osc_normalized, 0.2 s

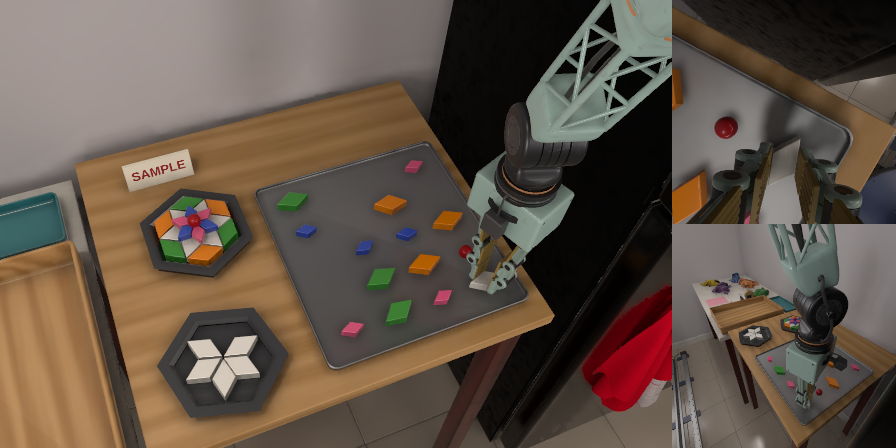R 651 -192 40, 0 0 -100, -94 -35 0, 26. Camera 184 319 1026, 53 -25 -81, -38 -92 4

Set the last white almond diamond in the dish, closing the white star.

[0.001, 0.035, 0.071, 0.000, 0.000, 0.102, 0.72]
